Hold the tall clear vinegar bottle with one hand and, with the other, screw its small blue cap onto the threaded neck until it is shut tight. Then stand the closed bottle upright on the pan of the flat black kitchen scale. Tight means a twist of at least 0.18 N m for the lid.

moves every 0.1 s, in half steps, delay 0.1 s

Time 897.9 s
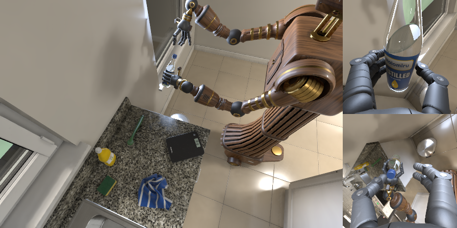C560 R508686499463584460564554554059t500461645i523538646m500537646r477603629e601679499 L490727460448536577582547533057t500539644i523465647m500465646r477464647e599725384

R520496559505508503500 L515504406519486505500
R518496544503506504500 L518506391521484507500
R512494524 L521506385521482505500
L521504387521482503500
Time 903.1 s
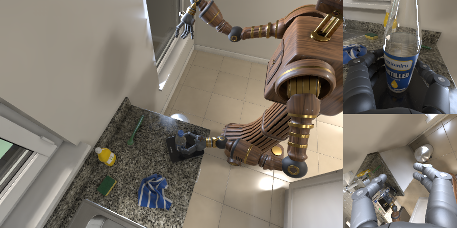C560 R513685515458583464567555550059t500461645i523538646m500537646r477603629e605681508 L509740338401515506506500600067t500544645i523459647m500459647r477459647e634701292

Lt500511500i500489499
Lr500495499
hold
hold
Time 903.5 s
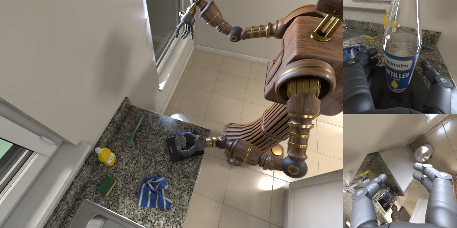C560 R513685515458583464567555550059t500461645i523538646m500537646r477603629e605681508 L509740338401515506506500600097t500558645i523443647m500443647r477443647e634701292

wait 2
Lt500501500
hold
L502500500
hold
L514498500
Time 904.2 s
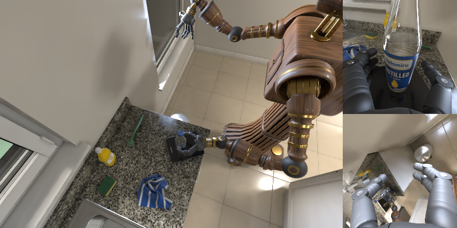C560 R513685515458583464567555550059t500461645i523538646m500537646r477603629e605681508 L509741338401515506506500600099t500559645i523442646m500442647r477442646e635701292

L530494499
L552490497
L575488499
L584484504
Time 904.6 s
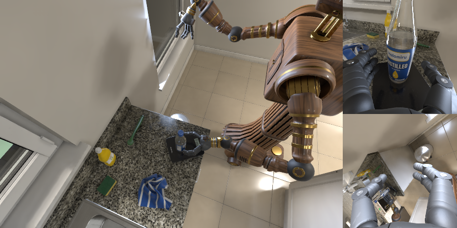C560 R513685515458583464567555550059t500461645i523538646m500537646r477603629e605681508 L518739338401516506506500600099t500560645i523442646m500442647r477442646e636695288

L583480510
L569482511
L552486509
L532492507
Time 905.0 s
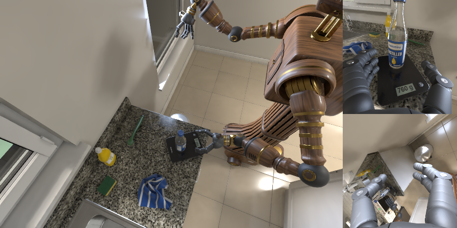C560 R513685515458583464567555550059t500461645i523538646m500537646r477603629e605681508 L534736340401516506506500600099t500560645i523442646m500442647r477442646e637680281

hold
hold
hold
hold
hold
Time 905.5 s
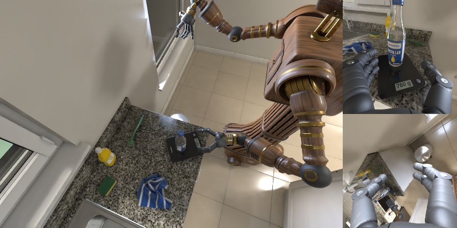C560 R513685515458583464567555550059t500461645i523538646m500537646r477603629e605681508 L537735340401515506506500600099t500560645i523442646m500442647r477442646e638678280

L500502500
hold
L500500500
hold
hold
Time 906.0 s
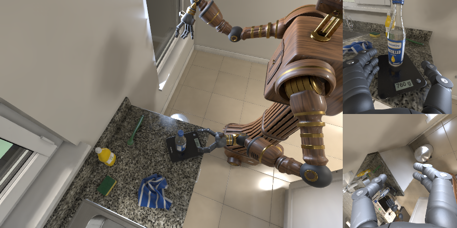C560 R513685515458583464567555550059t500461645i523538646m500537646r477603629e605681508 L537735340401515506506500600099t500560645i523442646m500442647r477442646e639679280

hold
hold
hold
hold
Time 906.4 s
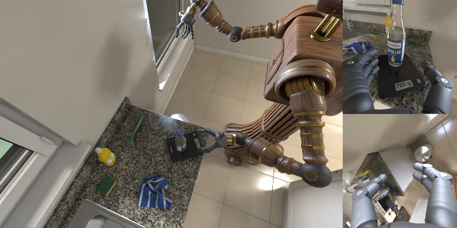C560 R513685515458583464567555550059t500461645i523538646m500537646r477603629e605681508 L537735340401515506506500600099t500560645i523442646m500442647r477442646e639679280

hold
hold
hold
hold
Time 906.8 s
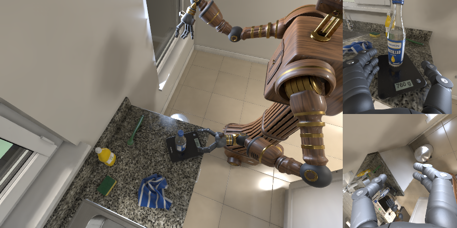C560 R513685515458583464567555550059t500461645i523538646m500537646r477603629e605681508 L537735340401515506506500600099t500560645i523442646m500442647r477442646e639679280

done
